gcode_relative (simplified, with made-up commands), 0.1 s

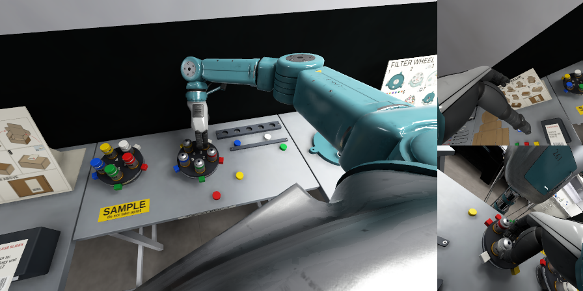R 449 -184 120, 0 1 -100, -86 52 1, 32, tips 15 23 125, 24 70 125, 6 70 125. L 446 351 528, 0 0 -100, -100 0 0, 96, tips 15 12 123, 21 -106 124, 4 -106 125. Base. Head -31 54. Camera 105 -38 589, 51 -31 -81, -52 -85 0

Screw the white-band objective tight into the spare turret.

T1 G91 G1 X0.4 Y-1.0 Z-0.2 A0.1 B-0.1 C0.6 S27.2
T1 M100 (thumb) 1.1 -2.3 0.1
T1 M100 (index) 0.0 -3.0 0.0
T1 M100 (middle) 0.0 -2.9 0.0
